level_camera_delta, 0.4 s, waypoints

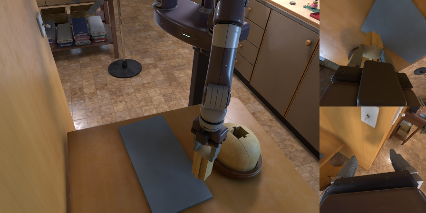R -363 408 1201, -63 55 -55, -77 -32 56, 94. L 150 625 506, 0 100 -1, -73 0 68, 53. Base. Camera 816, 0 65 76, 100 -1 0

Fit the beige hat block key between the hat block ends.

R500500501500500500500 L551436540501441500484 B500500500
